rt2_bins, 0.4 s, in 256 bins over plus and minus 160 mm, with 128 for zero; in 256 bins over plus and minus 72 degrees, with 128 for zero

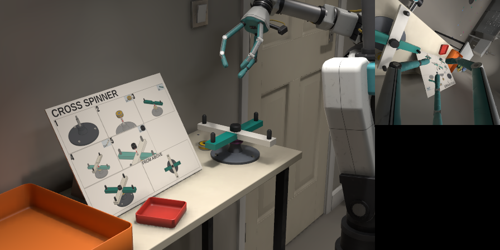R 437 -98 1084, -6 73 -68, 2 68 74, 48, tips 0 -31 199, 26 16 200, -27 15 200. Base. Camera -398 1277 1476, 56 -76 -33, -81 -59 -1

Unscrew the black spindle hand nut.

0 141 107 60 74 124 132 184 128 128 128 128 128 128 128 128 128 128 128 128
